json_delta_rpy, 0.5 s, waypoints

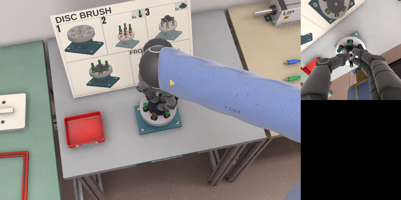R 625 -162 1020, -1 -1 -100, -58 -81 2, 4, tips 0 -13 176, 15 12 178, -15 15 179. Base. Camera 161 -58 2098, 40 -7 -92, -18 -98 -1

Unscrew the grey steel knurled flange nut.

{"arm": {"position": {"x": -1.1, "y": 3.0, "z": -3.2}, "rotation": {"roll": 0.9, "pitch": -0.4, "yaw": 56.9}, "grip": 0.00, "thumb": {"thumb_x": 0.0, "thumb_y": 28.5, "thumb_z": -16.3}, "index": {"index_x": 0.0, "index_y": -23.9, "index_z": -11.4}, "middle": {"middle_x": 0.0, "middle_y": -25.0, "middle_z": -11.4}}, "base": {"forward": -0.1, "left": 0.0, "turn_left": 0.0}}
